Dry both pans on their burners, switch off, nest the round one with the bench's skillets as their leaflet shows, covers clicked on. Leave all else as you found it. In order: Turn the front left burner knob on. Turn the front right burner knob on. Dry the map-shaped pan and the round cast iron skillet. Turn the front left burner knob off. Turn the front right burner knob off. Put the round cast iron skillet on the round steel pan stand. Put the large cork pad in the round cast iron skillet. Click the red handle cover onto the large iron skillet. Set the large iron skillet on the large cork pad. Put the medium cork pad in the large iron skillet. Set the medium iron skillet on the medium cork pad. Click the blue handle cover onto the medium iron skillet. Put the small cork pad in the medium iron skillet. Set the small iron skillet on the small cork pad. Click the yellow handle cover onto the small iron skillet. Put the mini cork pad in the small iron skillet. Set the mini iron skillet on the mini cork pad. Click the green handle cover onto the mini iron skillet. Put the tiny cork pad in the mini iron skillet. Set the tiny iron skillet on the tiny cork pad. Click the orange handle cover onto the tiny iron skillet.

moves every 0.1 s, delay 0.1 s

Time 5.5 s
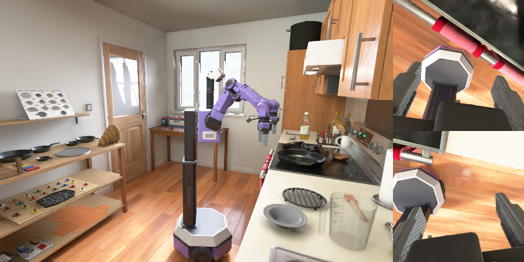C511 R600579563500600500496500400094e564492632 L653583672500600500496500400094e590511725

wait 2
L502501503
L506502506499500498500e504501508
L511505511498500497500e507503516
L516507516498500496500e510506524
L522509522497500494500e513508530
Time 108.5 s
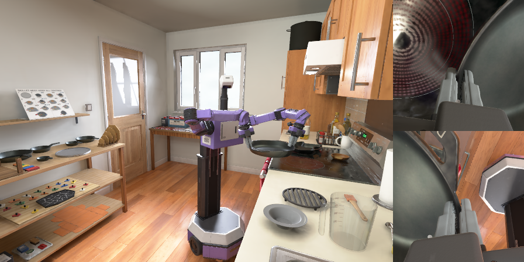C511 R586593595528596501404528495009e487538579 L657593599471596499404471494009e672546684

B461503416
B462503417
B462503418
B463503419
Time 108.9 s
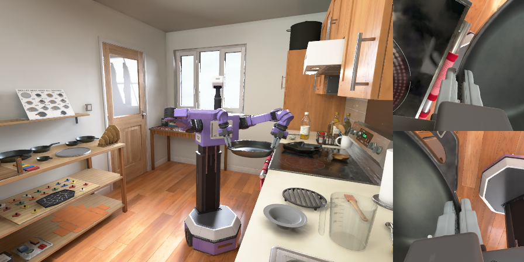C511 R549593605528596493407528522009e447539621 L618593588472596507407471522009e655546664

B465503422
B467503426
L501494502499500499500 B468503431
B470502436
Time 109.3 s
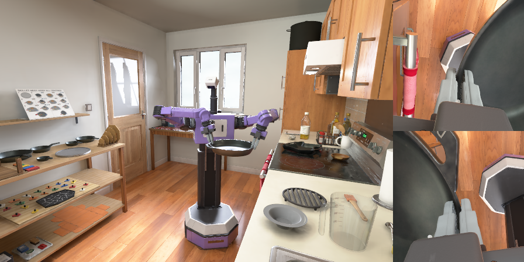C511 R522593620525596487414529543009e427539658 L586593588475596513414471543009e639546653

L502494503 B473502442
R501495503 B475502447
R501495502 B478502453
B482501460
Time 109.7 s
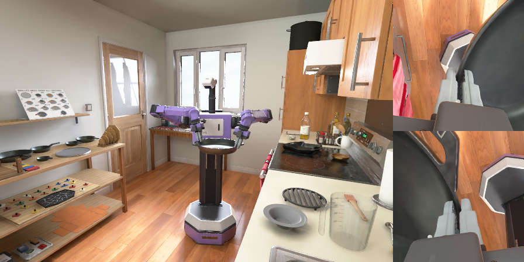C511 R507593634523596483422529556009e419539681 L565593592477596517422471555009e630546649

R501495502 L502494502 B485501468
B488501474
B492501481
R501495502 L502494502 B496501489
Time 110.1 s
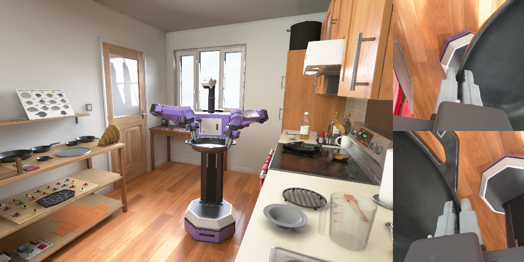C511 R498593644521596481428529563009e416539700 L552593597479596519428471563009e622546647

hold
L502495501
R501495502
hold
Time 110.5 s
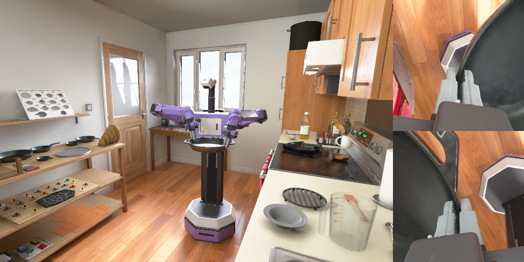C511 R497593645521596481429528564009e416539703 L550593598479596520429471564009e621546647

hold
R499494504500500500500 L500494503500500500500 B500500500
B502500499
B505500496
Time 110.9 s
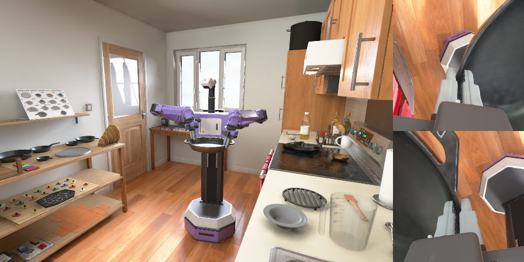C511 R497593645521596481429529564009e415539703 L550593598479596520429471564009e621546647

R500495502 B510500490
B514500484
B518500479
B523499475
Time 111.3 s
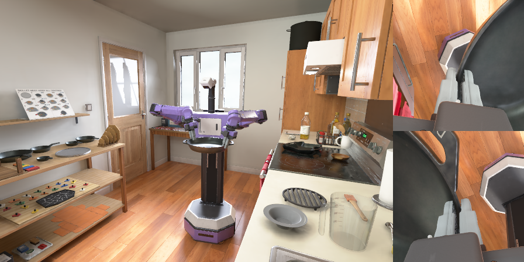C511 R495592643521596480430529566008e414539702 L547593594478595521430470565009e618546642

B527499471
L500494501 B531499467
B534498464
R499495503 B539498459
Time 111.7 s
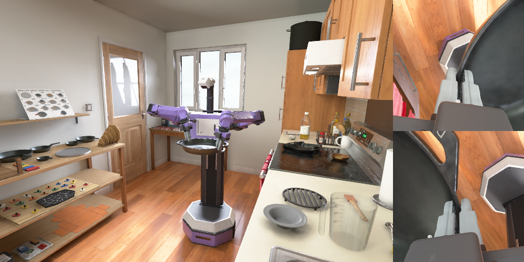C511 R484592634520596478436529571008e407540700 L531593581480595523436470570009e604546620

L499494502 B542498457
B546497455
B549497451
B553497449
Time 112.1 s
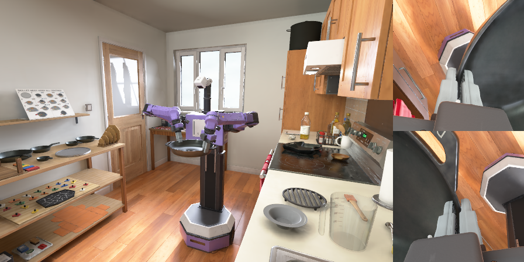C511 R469592625517596476444529578008e400540699 L510593567483595525444470577009e589546601

B556496448
R499495503501500501500 L500495502 B559496445
B561496444
B563496442
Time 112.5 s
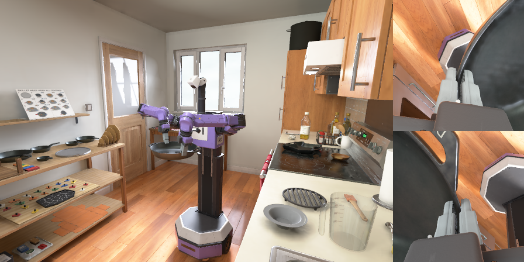C511 R441592613513596474459529586008e386540698 L472593549488595528458470586009e551546564

B566495439
R501495504501500501500 B569495438
L500494502 B570495437
R500496503 B571495436
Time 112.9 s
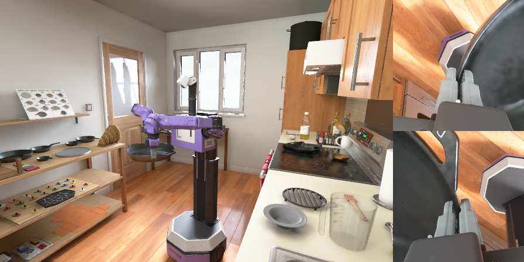C511 R411592606507596472476529593008e372539700 L429593538493595530475470592009e509546537

B573495434
B575495433
B576494431
B576494429
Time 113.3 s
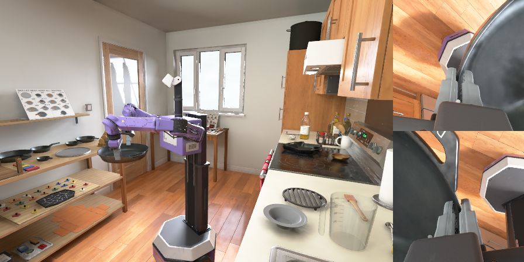C511 R381593605502596471493529595008e361539703 L386593534498595530492470595009e471546521

B576494430
B577494431
B577494431
B576494431
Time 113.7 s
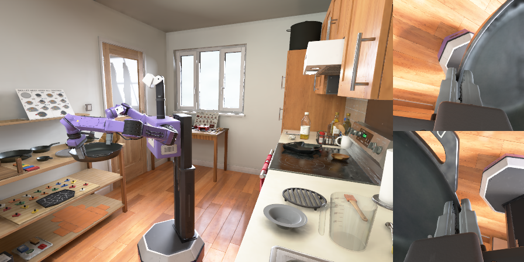C511 R345593610496596472513529595008e347539711 L335593540505595530513470594009e415546509

B576494432
B576495433
B575495434
B573495434
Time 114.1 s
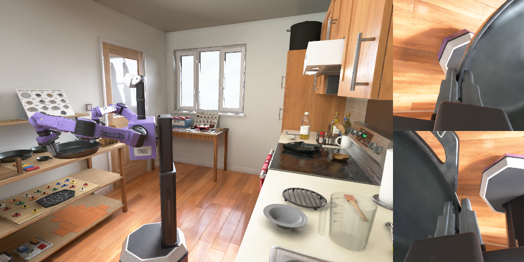C511 R307593625489596473536529589008e332539724 L281593559512595528535470589009e345546511

B571495435
B570495438
B569496440
B566496443
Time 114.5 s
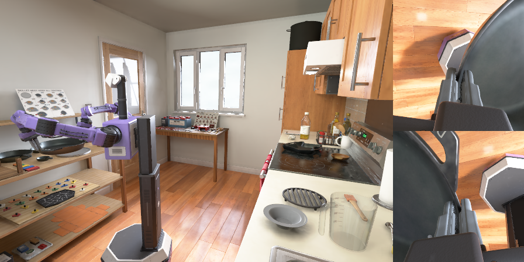C511 R283593642485596476551529581008e326539733 L245593582517595525550470581009e305546521

B564496444
B562497446
B559497449
B556497451
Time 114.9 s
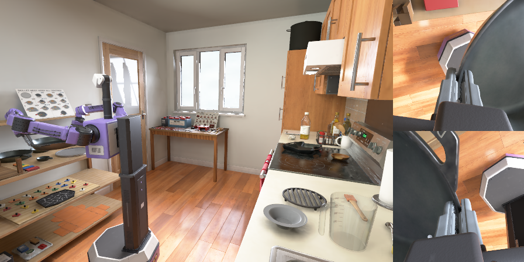C511 R258593666480596479566529569008e318539748 L209593615522595521565470570009e252546546

B553498454
B550498458
B546498459
B543499462
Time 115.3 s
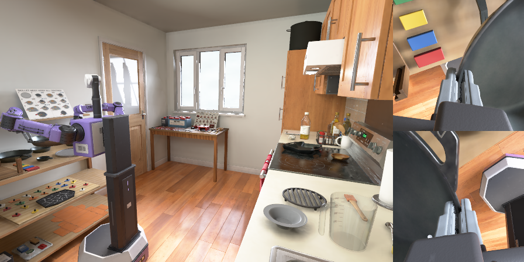C511 R245593684478596482575529560008e316539756 L190593640524595518574470560009e228546562

B540499467
B536499469
B532499472
R504494498 L503493497 B528500476
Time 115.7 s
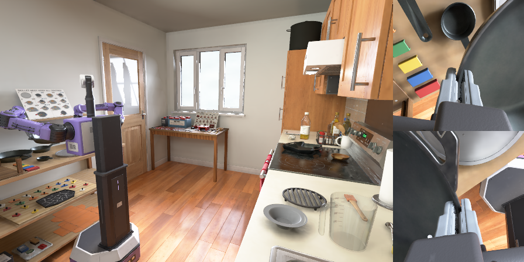C511 R236593701476596485581529551008e314539764 L176593663526595515580470552009e205546582

B524500480
B520500483
B516500485
B511500489
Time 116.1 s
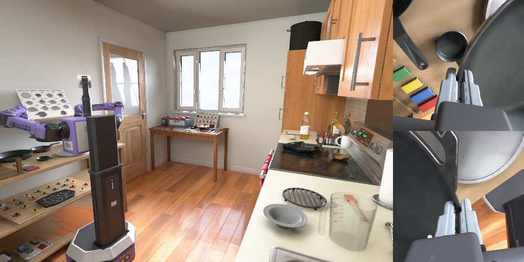C511 R231593711475596486584529546008e313539769 L169593677527595514583470546009e192546594

B507500492
R504494498
hold
hold
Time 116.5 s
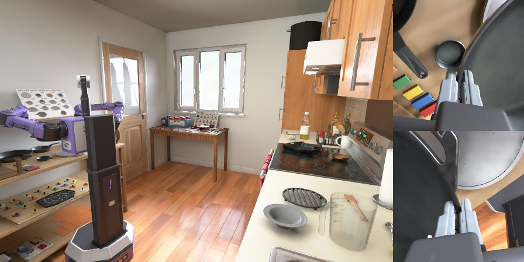C511 R230593715475596487585529544008e313539771 L167593682527595513584470545009e188546598

R510506509502500499500 L509505509500500501500 B500500500
R517518521 L515517521501501502500
R522529531 L520527532
R524533536501501498500 L522531537
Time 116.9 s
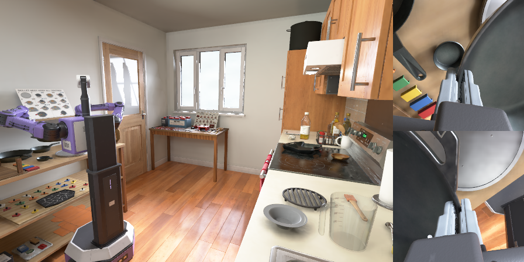C511 R231595716474596488585529544009e315541772 L168595683527595514584469544009e188547599

R524534537e533532511 L522532538499501502500e497514531
R523534536e534534510 L521533537
R522534535e535531507 L520534536
R522534536e534527503 L520534536
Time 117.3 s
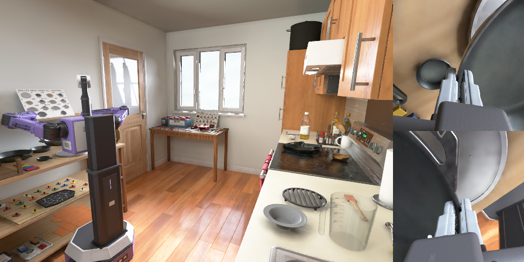C511 R238607728475596488585528544009e325551775 L174607696527595514585470544009e187551608

R522534536e535524501 L520533537
R522534534 L520533535
R519532528 L517532529500501502500
R514530519 L513530520
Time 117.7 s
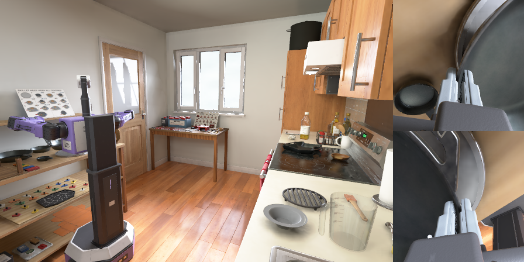C511 R243619740475596488585528544009e336560776 L180619708527595514585470544009e188557619

R509524510 L508524510
R506517503 L504518503
R504510499 L502510500
R503505498 L502505499
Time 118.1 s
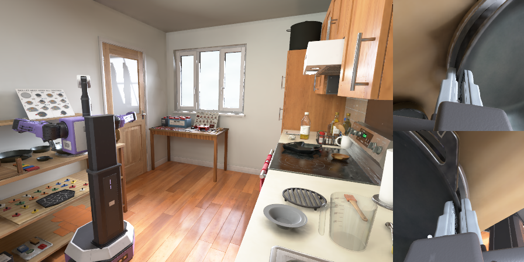C511 R246630745475596488586528544009e340564776 L183630713527595514585470543009e189562625

hold
hold
R502497499501500499500
hold
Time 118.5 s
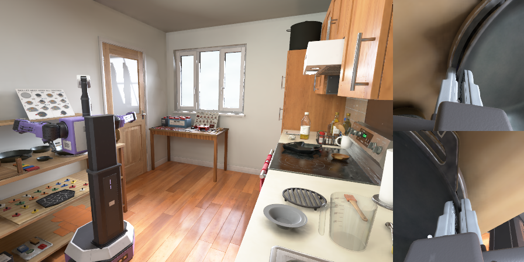C511 R246632745475596488586528543009e340564776 L183632713527595514585470543009e189563626

hold
R502502498500500500521 L502501499500500501517
hold
hold
hold
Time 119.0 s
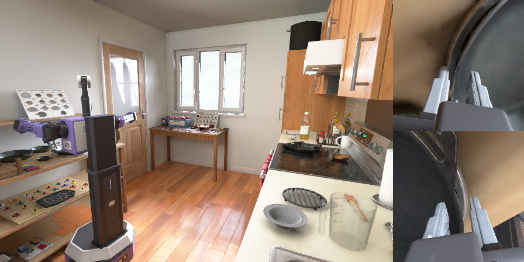C511 R247632745474596488586528543030e340564776 L184631713526596514585471543026e189562626

R501496501 L497496499
R503487502 L495484497
R506476503 L495470496
R506468503 L496459496500500501500e500483494
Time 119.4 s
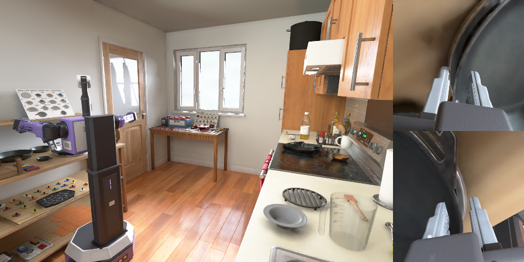C511 R247630745475596488586528543030e340564776 L182629713526596514585471543026e189562626

R506464507500499499500 L500452499502498503500e500477490
R506463513501496499500 L506446502504495508500e501470483
R508465523502494498500 L512443505507491512500e502463479
R511467532503491497500 L517441506509489516500e505459477
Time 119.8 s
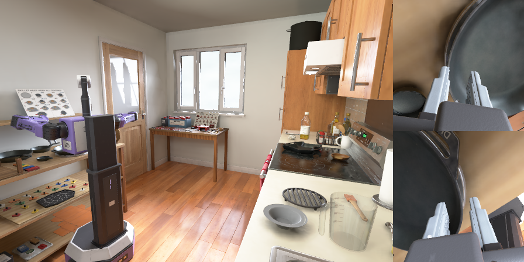C511 R249619748476596488585527545030e344563775 L183615713521596517585474545026e189555622

R514469541503489496500 L520441507511488517500
R515471547504487496500 L521441508512487518500
R515472550504486496500 L520441508512487518500
R515473552505486495500 L520440507512487518500e519456488
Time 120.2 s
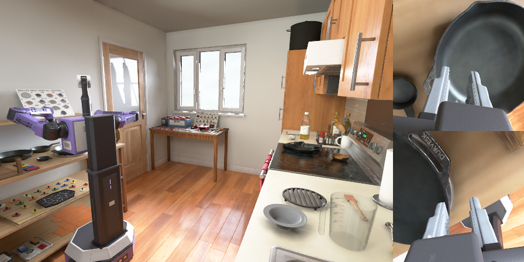C511 R253610760480597489580523556030e347562773 L189596715499596529583484554026e191542616

R516473553505486495500 L520439507512487518500e522458491
R516473553505485495500 L521439507512487518500e526459494
R516473553505485495500 L521439507512487518500e530458497
R516473553505485495500 L521439506512486518500e534459499
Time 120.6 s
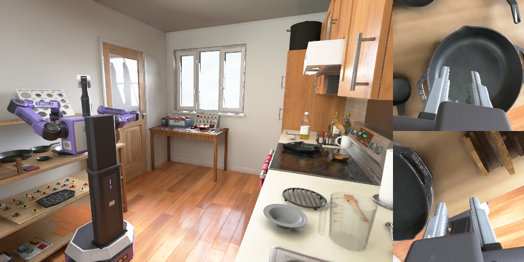C511 R259600779487599491570515570030e348561773 L196575717473587541575493565026e200525612

R516473553505486495500 L521439506511486518500e537460501
R516473553505486495500 L521439505511486519500e540462503
R516473553505486495500 L521438505512487519500e543464504
R516473553505486495500 L521437505512487519500e546467505
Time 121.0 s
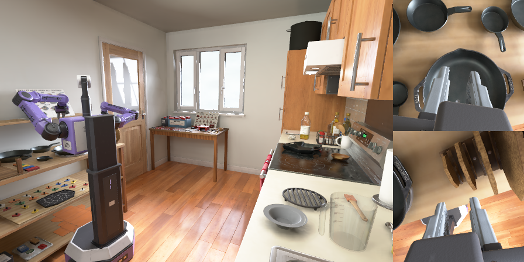C511 R264592795493600494559509581030e345558774 L202556719451574545566498575026e212513612

R516473553506486496500 L521437505512487519500e548470506
R515473554506486496500 L521437505512487518500e548474509
R513477545505488496500 L518447503510489516500e537482509
R508485529503492497500 L512466502
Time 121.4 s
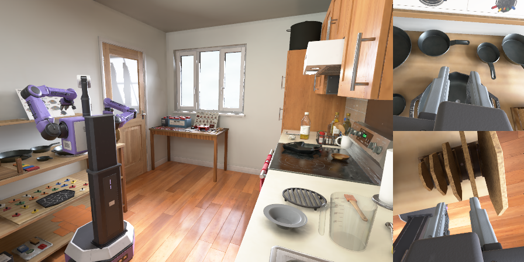C511 R269583811498600498546502589030e340554774 L209537721431557545555500584026e226504614

R504493514 L506483501503496505500
L501494500
hold
R500500501
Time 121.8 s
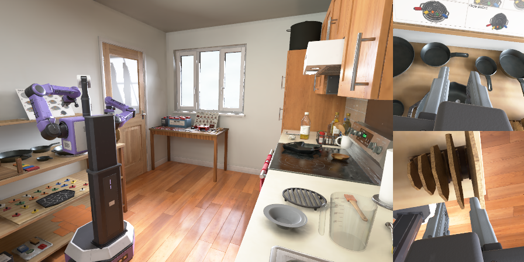C511 R270582815499600500543501590030e339554775 L210533721428553544552500585026e229503615

hold
hold
R504509512
R507517523
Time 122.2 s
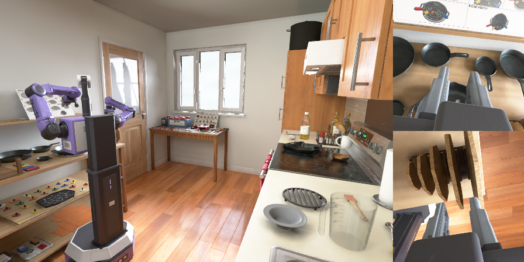C511 R270582815499600500543500590030e339553775 L210533721427553544552500586026e229503615

R508526526
R507530523501500500500
R505533514
R503532507
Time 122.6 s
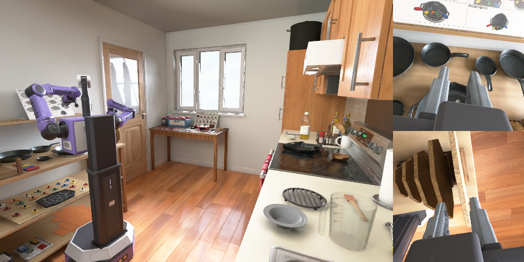C511 R272590823500600500543500590030e338555775 L210533721427553544552500585026e229503615

R501523502
hold
R500505500
hold
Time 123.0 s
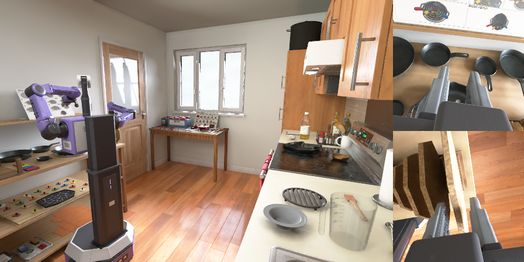C511 R272597824500600501543500590030e339558775 L210533721427553544552500585026e229503615

hold
hold
R500500500500500500470 L500500500500500500520
hold
hold
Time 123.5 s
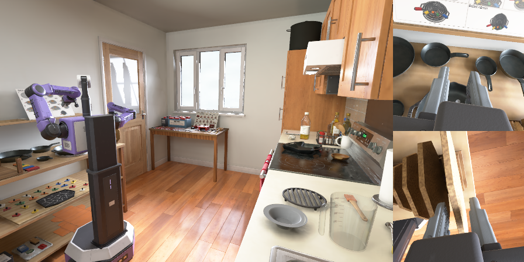C511 R272597824500600501543500590015e340558775 L210533721427553544552500585031e229503615

hold
R501496499 L500502498500499500500
R504479498501500502500 L498510490501496496500
R507458496502500504500 L497521482502491493500e493501494
R510441495503500506500 L496528474502488490500e488504492
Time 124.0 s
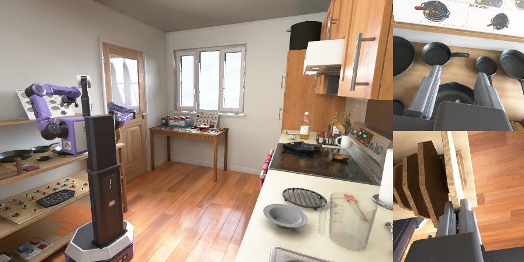C511 R273596824499600501543500590007e340558775 L210534720427553543551500586046e229503615

R511432494504500507500 L497532470502486488500e489503492
R511430493504499507500 L496534469502485488500e493502490
R511430494504500507500 L496535470502485487500e496500489
R512431494503500507500 L497535471502485487500e497500489
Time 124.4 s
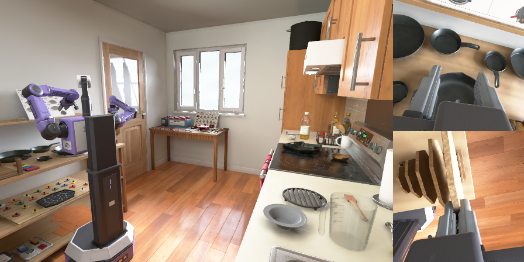C511 R276577822492600504543500590007e343554774 L209543712429561535538492592046e226504612

R511433494503500507500 L497535470502485487500e497500488
R506443490501499507500 L497535470502485487500e497500489
R498457485498499506500 L496535469502485487500e496501488
R486480478493499505500 L497534470502485488500e495501488
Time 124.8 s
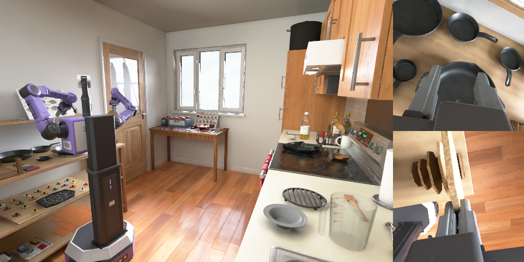C511 R279554819483598507542501591007e342547772 L207555702433571524519485597046e225504607

R474501472488499504500 L497535470501485488500e494502488
R466517468485499503500 L497535471501485487500e493503488
R462525465483499502500 L497535471502485487500e492504488
R460529463483498502500 L497535471502485487500e491505487
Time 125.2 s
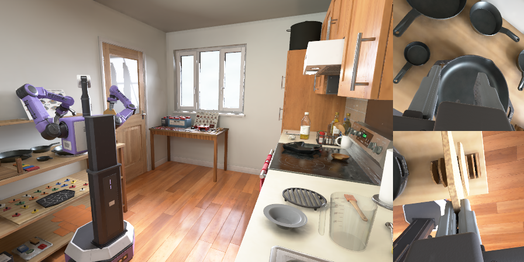C511 R272554811479598495541513590007e339546772 L206566693440579516501482598046e223504603

R459531462482498503500 L498535470502485487500e490506486
R459533461482498503500 L498534470502485487500e489507486
R459535462482498503500 L498534471502485487500e488508486
R459537462482498503500 L498534472502485488500e488508485
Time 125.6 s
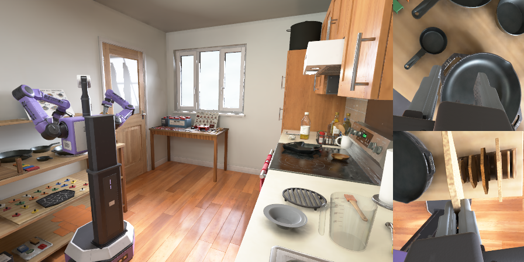C511 R260562801478595478539529587007e337547773 L206576685448585509485480597046e220506600

R459538461482498503500 L498534471502485488500e487509485
R459539460482498503500 L499534471502485487500e487510484
R461539460482499503500 L499534471502485487500e491508484
R464538460483499504500 L499534471502485487500
